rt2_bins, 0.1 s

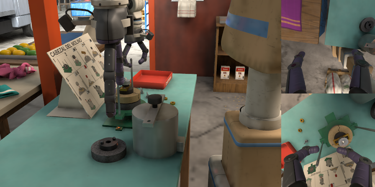R 395 -296 196, 1 0 -100, 64 77 0, 42, tips 0 -30 130, 0 29 131. L 392 339 328, 0 0 -100, 0 -100 0, 126, tips 0 75 146, 0 -74 147. Base. Camera 323 855 522, 4 -93 -36, -100 -4 -3

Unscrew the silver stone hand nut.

0 136 137 125 128 129 95 168 128 128 128 128 128 128 128 128 128 128 128 128 0 128 128 128 128 128 128 128 128 128
